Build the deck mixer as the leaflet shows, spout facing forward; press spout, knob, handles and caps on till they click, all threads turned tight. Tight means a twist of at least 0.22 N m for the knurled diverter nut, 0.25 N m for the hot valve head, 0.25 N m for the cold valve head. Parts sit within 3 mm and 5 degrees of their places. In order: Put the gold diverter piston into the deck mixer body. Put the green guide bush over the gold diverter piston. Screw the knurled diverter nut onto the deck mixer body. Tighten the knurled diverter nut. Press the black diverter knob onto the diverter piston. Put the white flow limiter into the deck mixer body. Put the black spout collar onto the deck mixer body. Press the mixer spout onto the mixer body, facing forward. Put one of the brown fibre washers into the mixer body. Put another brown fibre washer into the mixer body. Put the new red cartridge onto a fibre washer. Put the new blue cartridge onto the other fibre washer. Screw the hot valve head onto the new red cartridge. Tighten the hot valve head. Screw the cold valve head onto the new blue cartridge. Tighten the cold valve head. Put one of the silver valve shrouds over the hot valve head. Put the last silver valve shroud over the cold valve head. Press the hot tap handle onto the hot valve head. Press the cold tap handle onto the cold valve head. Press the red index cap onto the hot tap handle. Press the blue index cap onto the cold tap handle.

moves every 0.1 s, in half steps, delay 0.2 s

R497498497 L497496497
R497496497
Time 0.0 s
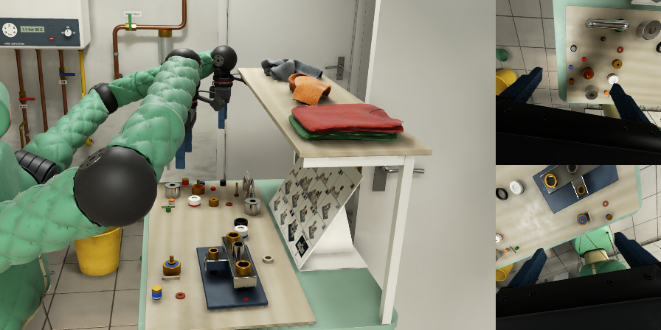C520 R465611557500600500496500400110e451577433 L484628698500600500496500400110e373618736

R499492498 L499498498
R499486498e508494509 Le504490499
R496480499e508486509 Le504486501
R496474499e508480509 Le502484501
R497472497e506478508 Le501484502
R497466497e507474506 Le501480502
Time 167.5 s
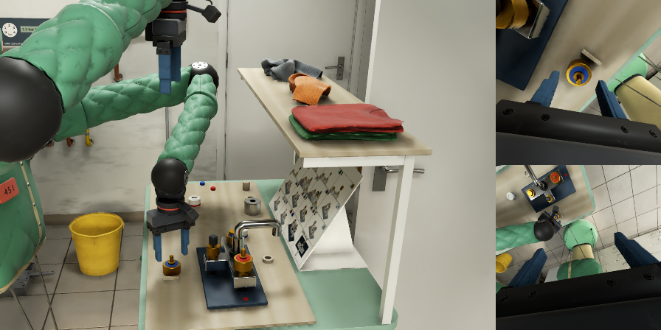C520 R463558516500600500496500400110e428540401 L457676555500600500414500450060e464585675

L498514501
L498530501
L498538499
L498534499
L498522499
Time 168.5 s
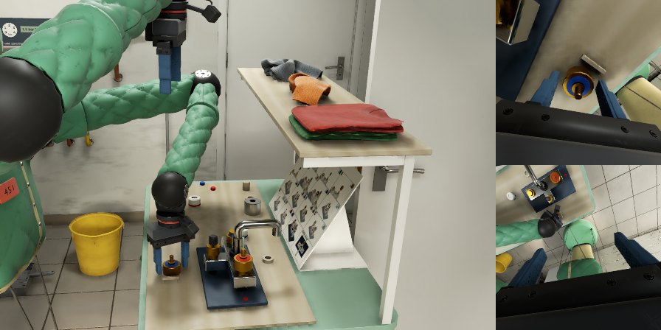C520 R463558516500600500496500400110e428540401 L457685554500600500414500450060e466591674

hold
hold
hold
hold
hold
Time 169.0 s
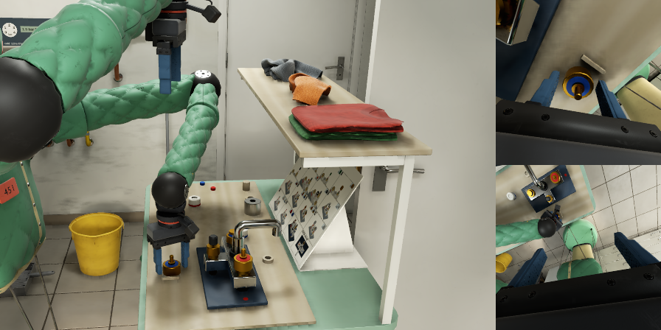C520 R463558516500600500496500400110e428540401 L457685554500600500414500450051e466591674

hold
L498498501500500500492
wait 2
L498482499e499488496
L499468502500496500500
L509458505500476500500
L520456510500454500500
L530458513500438500500
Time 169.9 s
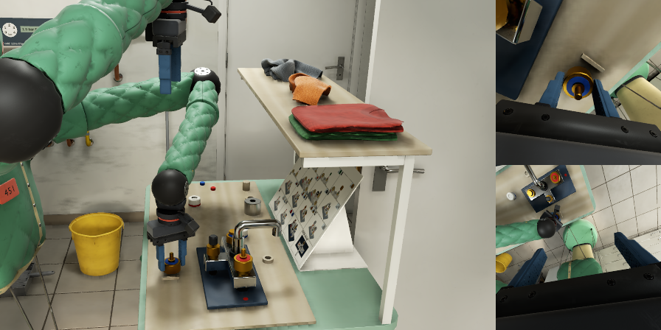C520 R463558516500600500496500400110e428540401 L457682554500600500414500449045e465589674

L531462515500430500500e486486519
L533462516500426500500e487484517
L533464514501428498500e488482511
L532468513500428500500e488488511
L533466514500426500500e489488509
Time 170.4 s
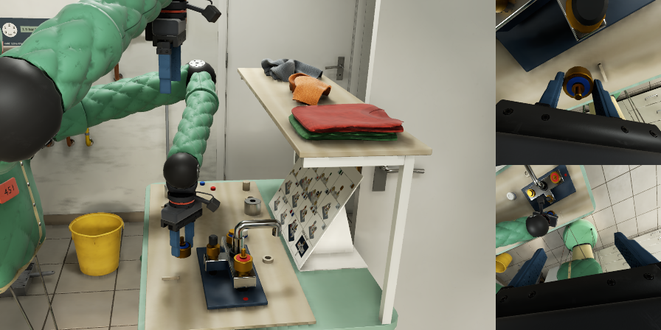C520 R463558516500600500496500400110e428540401 L464672558500600500454500411045e462584679

L535468515500426500500e490492512
L535470516501426498500e491490508
L537472517501424498500e491490510
L537474517500426500500e493494508
L539476518500426500500e493494508
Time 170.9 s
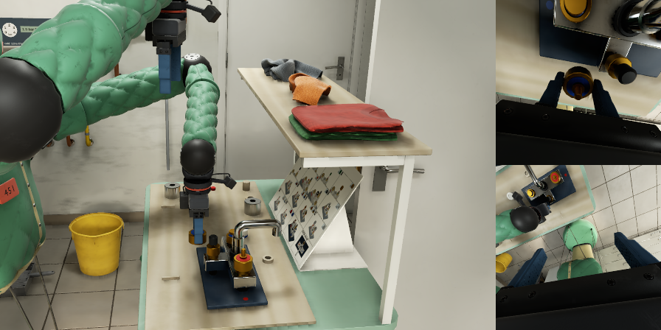C520 R463558516500600500496500400110e428540401 L474664561500600500519500402045e458580683

L539478518500428500500e494492505
L541482516501426498500e497496503
L543482517499424498500e498496501
L541488518498426499500e497498503
L539494518500432500500e500500500
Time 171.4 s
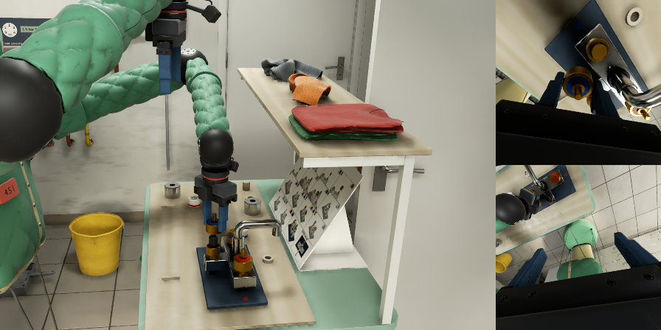C520 R463558516500600500496500400110e428540401 L485659566500600501576500436045e455576685

L535502516500446500500e504504495
L526504512501462498500e506506495
L513502506501480498500
hold
R496498499
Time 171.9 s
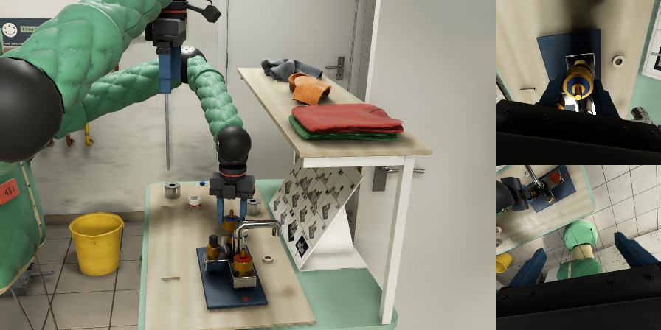C520 R463558516500600500496500400110e428540401 L495659570500600500599500485045e454575686

L498496499500500500500
L498498499
L498504499
L498510499
L498512499
L498512499
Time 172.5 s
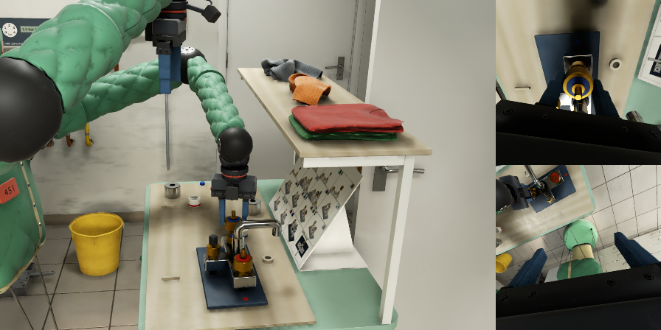C520 R463558516500600500496500400110e428540401 L495660570500600500599500488045e454576686

L496512499
L496514499
L498510499
hold
L498498499
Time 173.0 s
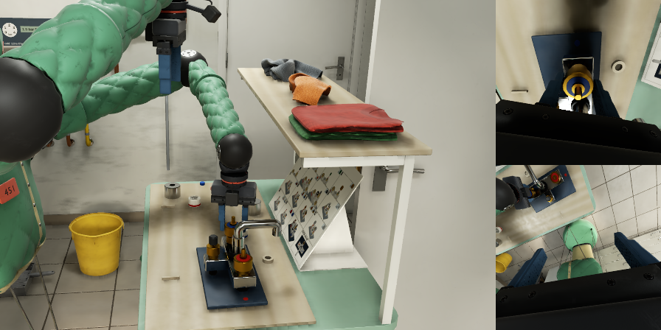C520 R463558516500600500496500400110e428540401 L495664570500600500599500488045e455578686

L496498499
L496500499
L498498499500508500500
L498498499500546500500e508512494
L498498499500588500500e508514494
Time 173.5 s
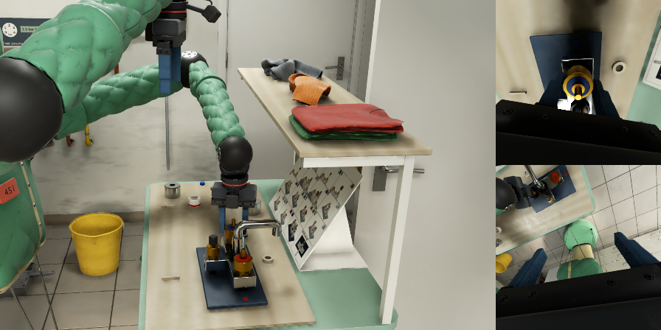C520 R463558516500600500496500400110e428540401 L496665570500600500599500488045e455579686

L498500499500610500500
L498498499500614500500e506514495
L498498499500614500500
L496498499500614500500e509518492
L496498499500614500500
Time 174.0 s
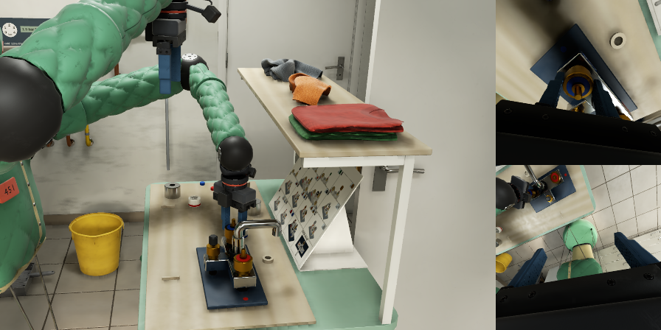C520 R463558516500600500496500400110e428540401 L496666570500600500565500424045e455581686

L496500499500616500500e509514492
L496500499500616500500
L496500499500616500500e509514492
L496498499500614500500
L496498499500614500500e506510493
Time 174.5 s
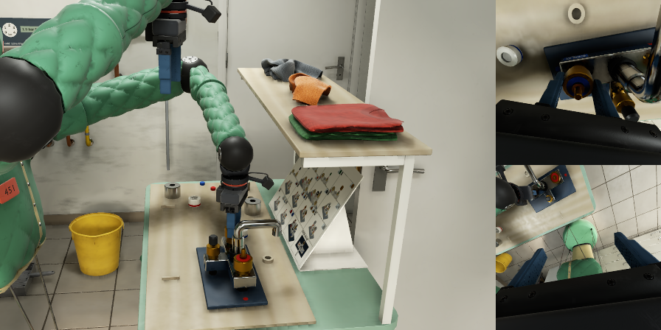C520 R463558516500600500496500400110e428540401 L496666570500600500467500406045e456583687

L496500499501616498500
L496500499501614498500e509516492
L496500501500614500500
L496500501501614498500e506510493
L496498501501616498500
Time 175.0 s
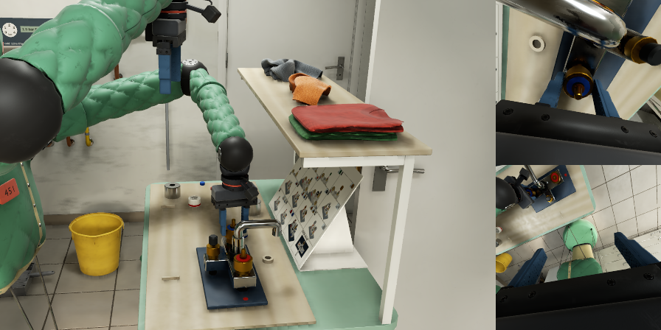C520 R463558516500600500496500400110e428540401 L496666570500600500402500481045e456586687

L496498501501614498500e506514493
L496498501501616498500
L496500501501616498500e506510495
L496500501500614500500
L498498501500616500500e506512493
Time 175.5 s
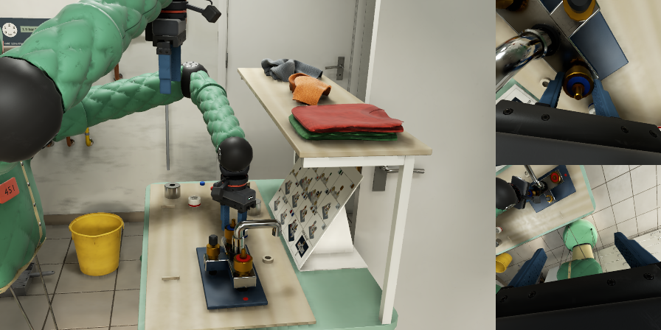C520 R463558516500600500496500400110e428540401 L495666570500600500434500575045e456588688

L498498501500614500500
L498498501500614500500e506512495
L498498501500616500500e506510493
L498500501500606500510
L498500501500564500509
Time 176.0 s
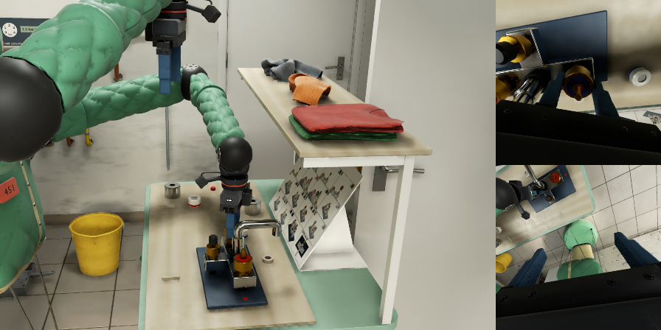C520 R463558516500600500496500400110e428540401 L495666570500600500532500595045e456589688

L498500501500514500500e504500495
L498498499500454500500
L499496498500410500500
L499496498500390500500e507500492
L499498498500386500500
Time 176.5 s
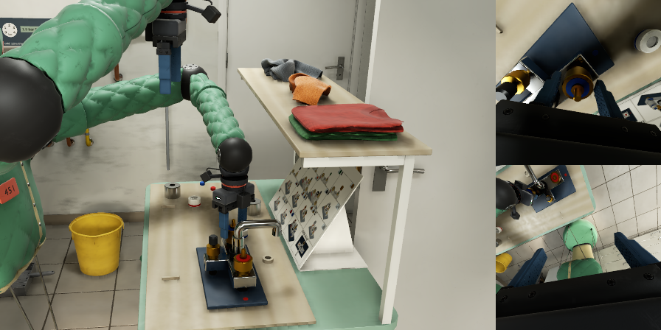C520 R463558516500600500496500400110e428540401 L495666570500600500563500578054e456590688

L498496499500384500500e507498490
L498498499500386500500
L498496499500386500500e504494493
L496498499500384500500
L498496499500384500500e504494493
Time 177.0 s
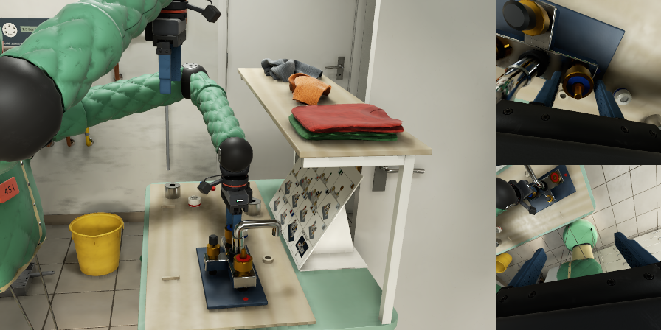C520 R463558516500600500496500400110e428539401 L496666570500600500466500594054e456588688

L498496499500386500500
L498498499500386500500
L498498499500386500500e507500492
L498498499500386500500
L498496499500386500500e505492491
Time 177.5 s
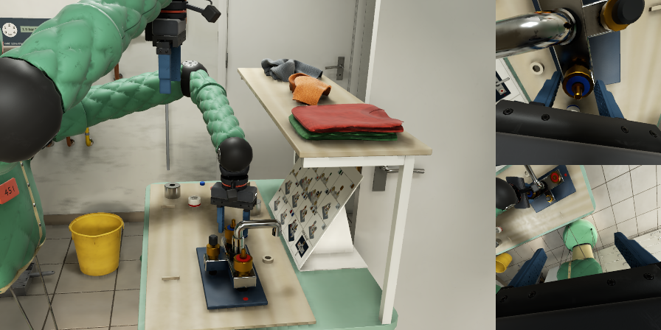C520 R463558516500600500496500400110e428540401 L495666570500600500402500518054e456587688

L496498499500386500500
L498496499500384500500
L498496499500384500500e507498492
L498496499500386500500
L498496499500386500500e507496490
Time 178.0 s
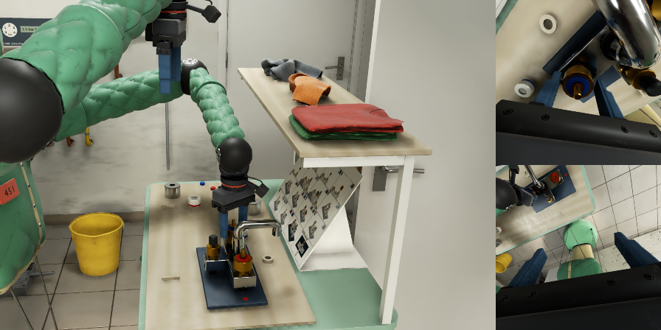C520 R463558516500600500496500400110e428540401 L495666570500600500435500424054e456585687

L498500501500386500500
L498498499500386500500e504492493
L498498499500388500500
L498496499500384500500e504492493
L498496501500386500500
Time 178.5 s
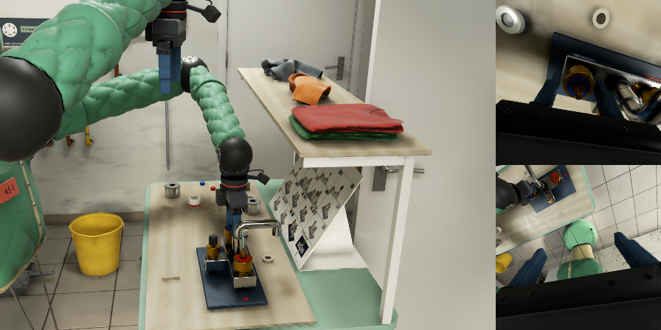C520 R463558516500600500496500400110e428540401 L495666570500600500532500405054e456582687

L498496499500388500500e504494495
L498498499500394500485
L498498499501432498500
L498498499501478498500
L496496499500500500500
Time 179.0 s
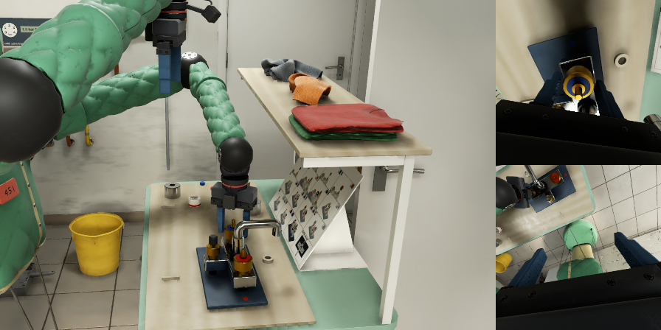C520 R463558516500600500496500400110e428540401 L495666570499600500598501479054e456580686

hold
L496496499500502500492
hold
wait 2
L496496499500546500500e505506497
L496496499500594500500
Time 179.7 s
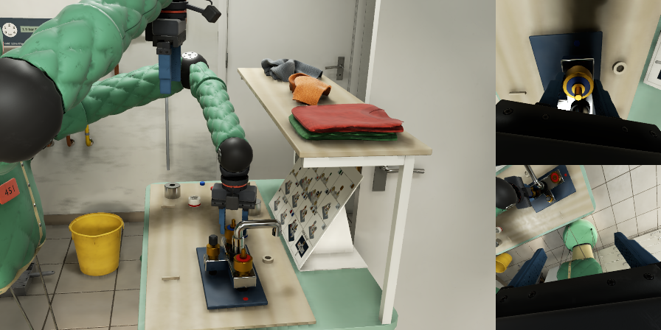C520 R463558516500600500496500400110e428540401 L496666570500600500599500488045e456579686

L496496499500614500500e507516498
L496496499500614500500
L496496499500616500500e504512499
L496496499500618500500
L496496499500616500500e504514499
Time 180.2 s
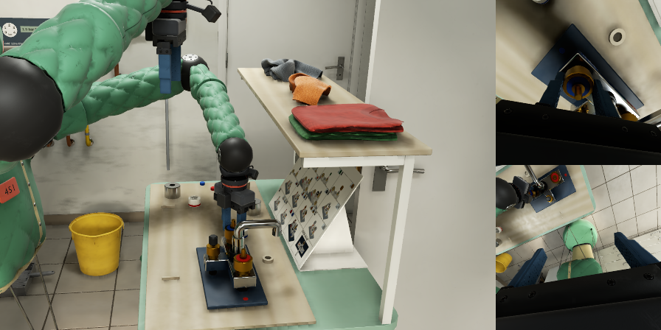C520 R463558516500600500496500400110e428540401 L496666570500600500558500418045e456581686

L496496499500616500500
L496496499500618500500e508516494
L496496499500620500500
L496496499500616500500e505510497
L496496499500616500500
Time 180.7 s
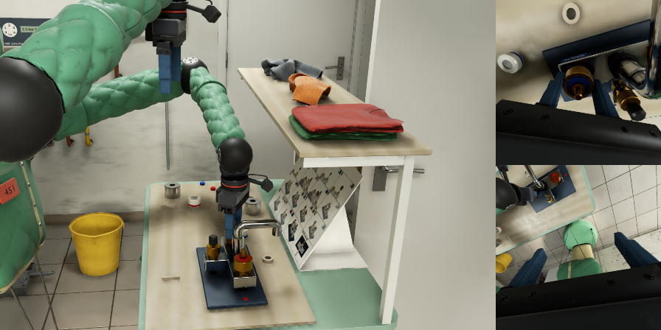C520 R463558516500600500496500400110e428540401 L496666570500600500458500409045e456584687

L496496499500616500500e505510497
L496498499500616500500
L496496499500616500500e505510497
L496496501500616500500
L498496501500616500500e506512495
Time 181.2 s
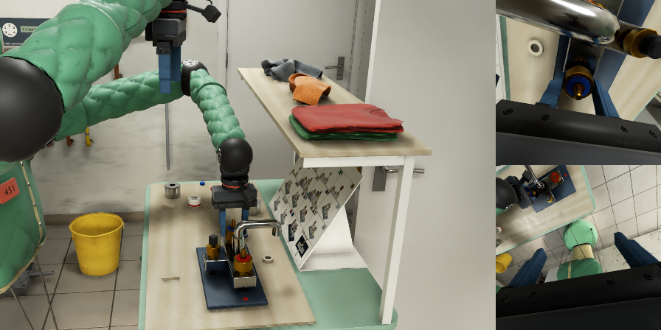C520 R463558516500600500496500400110e428540401 L496666570500600500401500490045e456586687

L498496499500616500500
L498496499501616498500e506510495
L498498499501618498500
L498498499500616500500e505508497
L498496499500614500500
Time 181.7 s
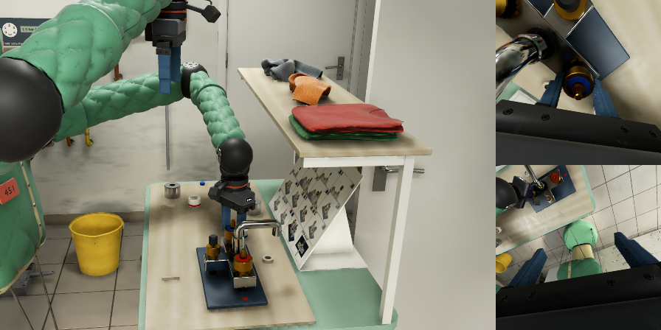C520 R463558516500600500496500400110e428540401 L495667570500600500442500581045e456588688

L498496499500614500500
L498496499500618500500e505512497
L498496499500614500500
L498498499500608500510e506508495
L498496499500568500500
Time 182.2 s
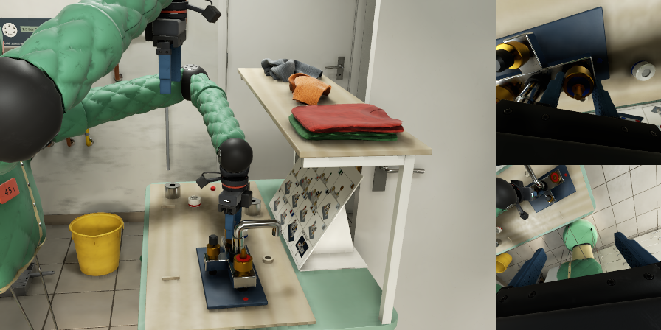C520 R463558516500600500496500400110e428540401 L495667570500600500541500591045e456590688

L498496499500516500500
L498496499500454500500
L498498499500410500500e503498497
L498498499500388500500
L496496499500386500500
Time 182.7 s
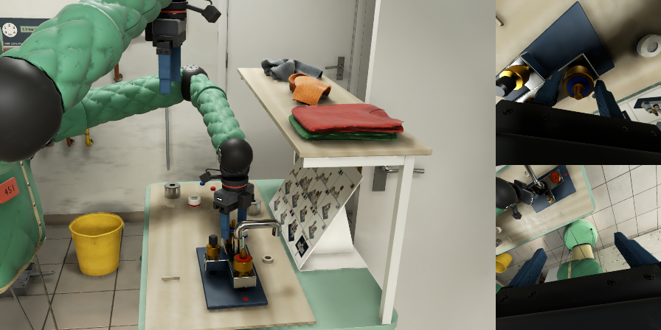C520 R463558516500600500496500400110e428540401 L495667570500600500555500583055e456590688

L496498499500386500500e506500493
L498498501500386500500
L498498499500386500500e507498490
L498498499500386500500
L498496499500386500500e504494493
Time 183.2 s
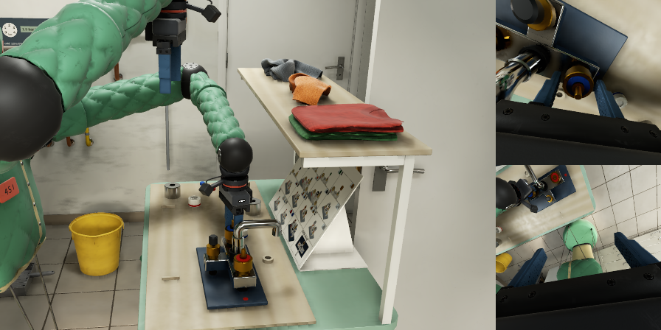C520 R463558516500600500496500400110e428540401 L495667570500600500456500590055e456588688

L498496499500386500500
L498496499500386500500
L498498499500386500500e507500490
L498498499500384500500
L496496499500384500500e505492491
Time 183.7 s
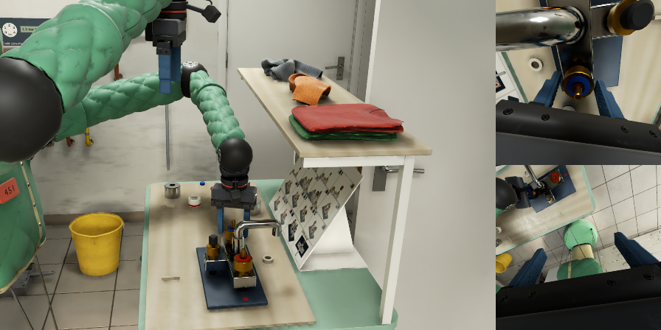C520 R463558516500600500496500400110e428540401 L495667570500600500400500508055e456587688

L496498499500386500500
L498496499500386500500e507498490
L500496500500386500500
L498496499500384500500e507498492
L496498499500384500500e504494493
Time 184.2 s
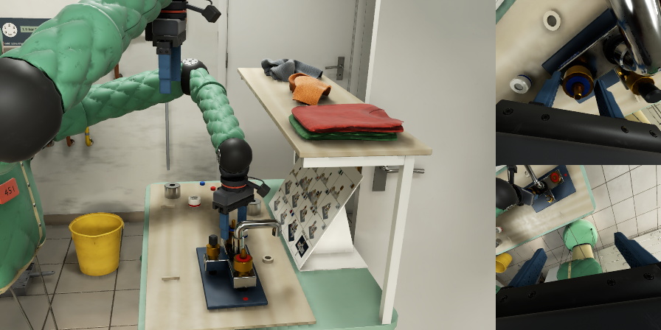C520 R463558516500600500496500400110e428540401 L495667570500600500443500418055e456585687

L498496499500388500500
L498498499500384500500e506500493
L498498499500384500500e506498493
L498498499500384500500e504492495
L498498501500386500500
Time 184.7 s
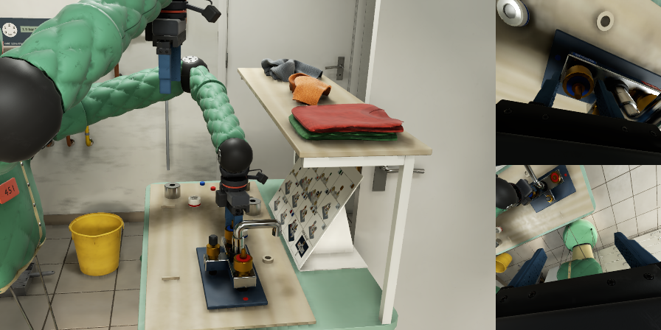C520 R463558516500600500496500400110e428540401 L495667570500600500542500409055e456583686

L498496501500384500500e504496493
L498496499500392500484
L498496499501432498500
L498498499501478498500
hold
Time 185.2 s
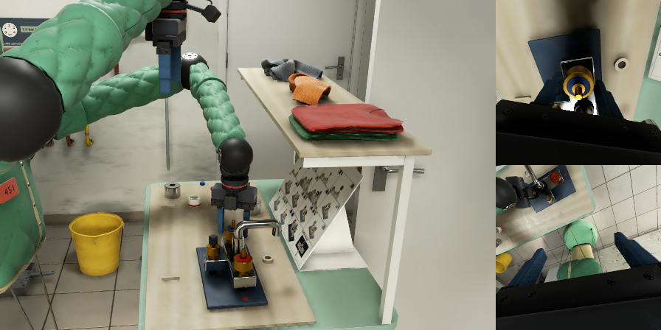C520 R463558516500600500496500400110e428540401 L496667570500600500599501485046e456580686

hold
L496498499500502500491
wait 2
L496498499500546500500e506506495
L496498499500594500500
L496498499500616500500e504512499
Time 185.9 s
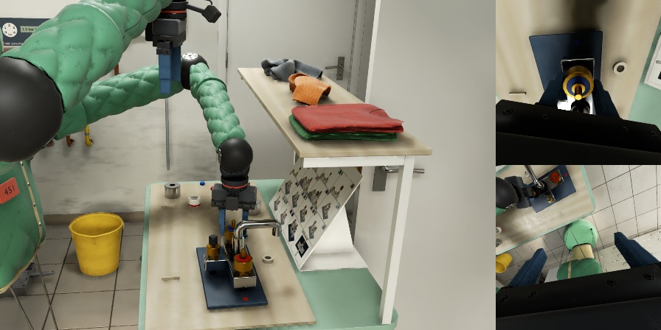C520 R463558516500600500496500400110e428540401 L496667570500600500599500488045e456580686

L498498499500616500500
L496498499500616500500e507518498
L496498499500616500500e507518498
L496498499500616500500e505512497
L496498499500616500500
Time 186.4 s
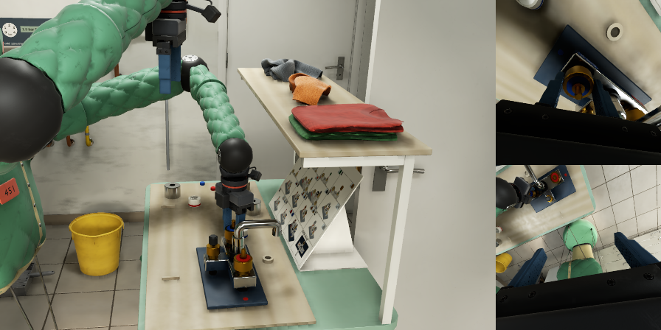C520 R463558516500600500496500400110e428540401 L496667570500600500548500412045e456582686

L496498499500616500500e504514499
L496498499500618500500
L496498499500616500500e508516494
L496498499500614500500
L496498499500616500500e506510493
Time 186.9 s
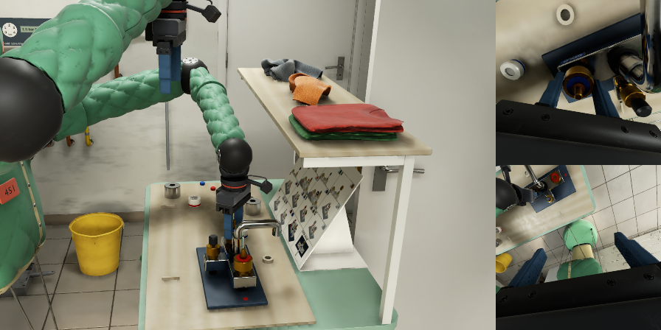C520 R463558516500600500496500400110e428540401 L496667570500600500448500415045e456584687

L496498499500616500500
L496498499502614501500e509512492
L496498499502618501500
L496498499500616500500e506508495
L496498499500614500500
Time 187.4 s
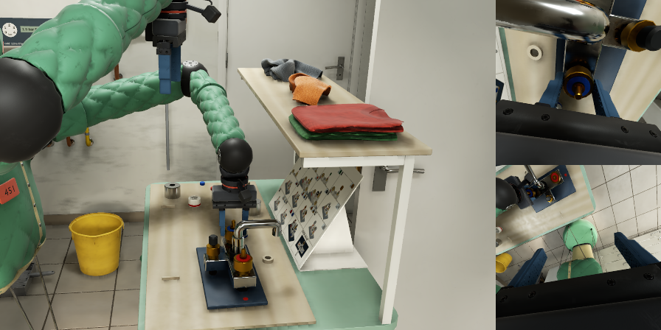C520 R463558516500600500496500400110e428540401 L496667570500600500400500501045e456587688

L496498499500614500500
L496498499500616500500e505510497
L496498499500616500500
L496498499500618500500
L496498499500618500500e506512495
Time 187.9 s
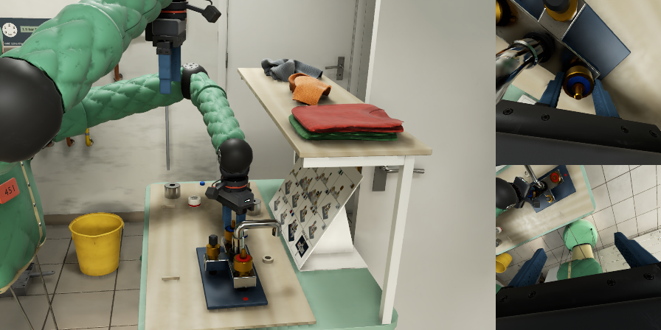C520 R463558516500600500496500400110e428540401 L496667570500600500450500586045e456588688

L496498499500616500500
L496498499500618500500e506508495
L496498499500610500510
L496498499500568500509
L496498499500516500500
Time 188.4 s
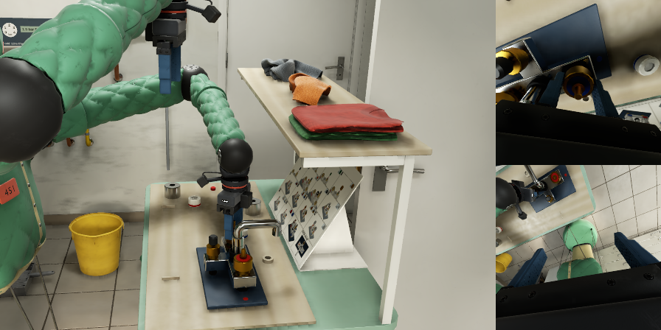C520 R463558516500600500496500400110e428540401 L496667570500600500549500587045e456590688

L498498499500454500500e507500492
L500496500500410500500
L500496500500388500500e504496495
L498498501500386500500
L498496499500386500500
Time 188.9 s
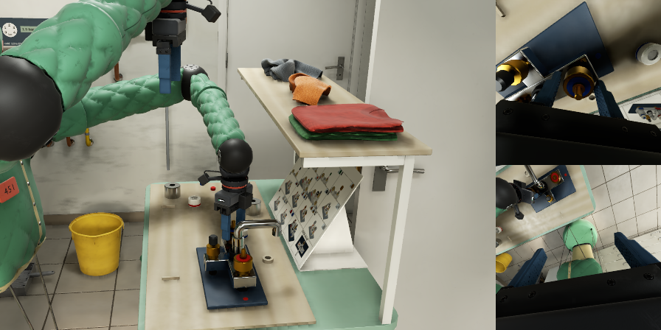C520 R463558516500600500496500400110e428539401 L495667570500600500546500589054e456590688

L496496499500384500500e507500490
L498498499500386500500
L498498499500386500500e507498490
L498498499500386500500
L498496499500386500500e504494493
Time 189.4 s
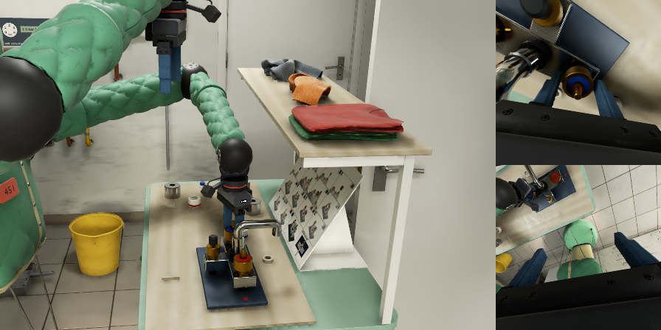C520 R463558516500600500496500400110e428540401 L495667570500600500447500585054e456588688

L498498499500384500500
L498496499500384500500e505494491
L496496499500386500500
L496496499500386500500e507498492
L498498499500386500500
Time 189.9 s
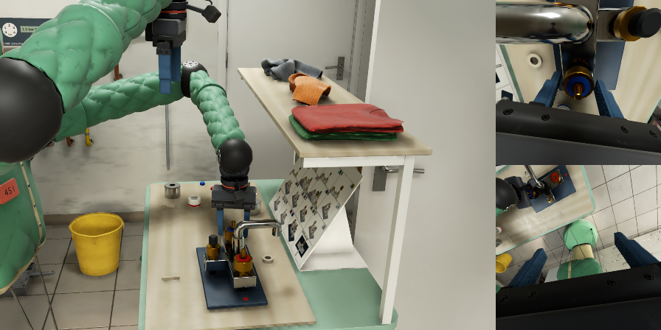C520 R463558516500600500496500400110e428540401 L496667570500600500400500497054e456586688

L498498499500384500500e507498492
L498498499500384500500
L498496499500386500500e504494495
L498498499500386500500
L498496499500384500500e504494495
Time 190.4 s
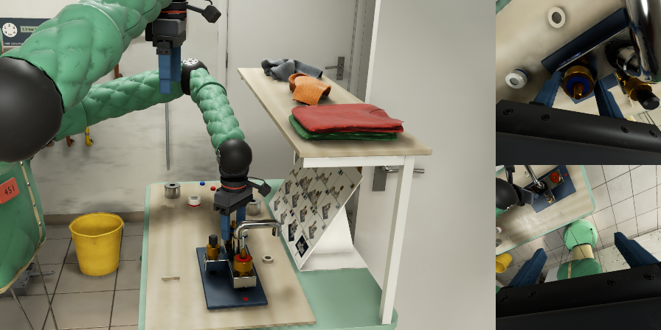C520 R463558516500600500496500400110e428540401 L495667570500600500452500412054e456585687

L498496499498386499500
L498496499498386499500e504496493
L498498501500386500500
L498498499500386500500e507496492
L498498499500384500500
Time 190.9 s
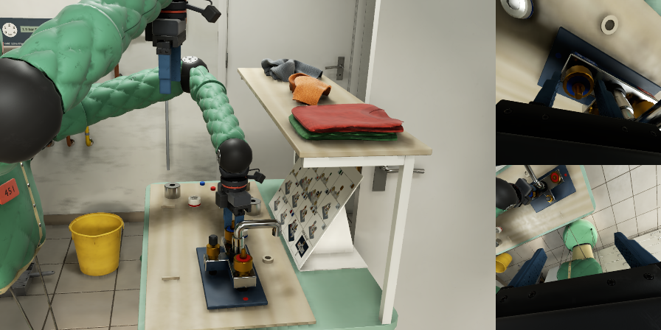C520 R463558516500600500496500400110e428540401 L495667570500600500552500414054e456582687

L498496499500394500484e504494493
L498498499500436500500
hold
L496496499500500500500
hold
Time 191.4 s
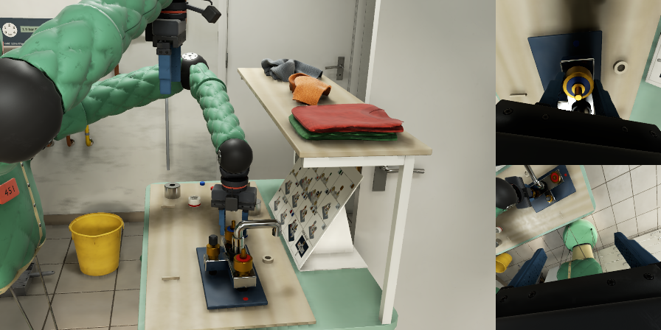C520 R463558516500600500496500400110e428540401 L496667570500600500599500488045e456580686

L496496499500502500492
hold
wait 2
L496496499500546500500
L496496499500590500500e507514496
L496496499500610500500
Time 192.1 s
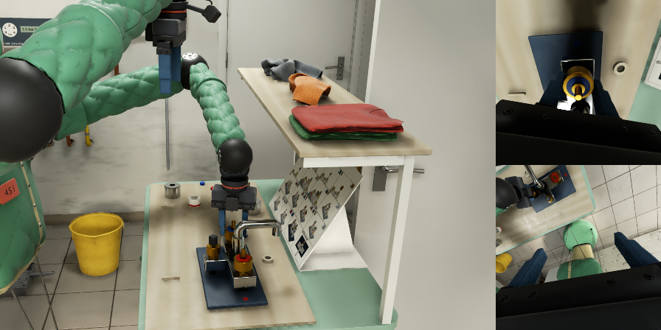C520 R463558516500600500496500400110e428540401 L496667570500600500599500488045e456580686

L496496499500614500500e508516494
L496496499500614500500
L496496499500614500500e506512495
L496496499500614500500
L496496499500616500500e505510497
